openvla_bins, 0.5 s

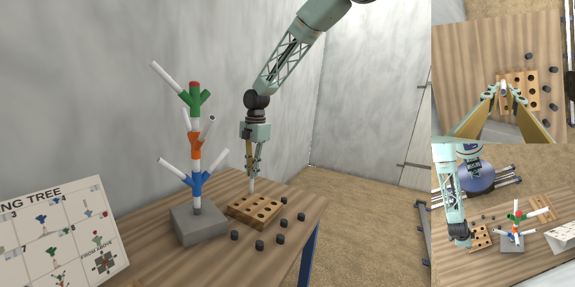R 172 136 935, 0 96 27, 55 23 -80, 20. Camera 534, 1 -96 -27

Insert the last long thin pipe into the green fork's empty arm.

124 64 104 119 130 140 0
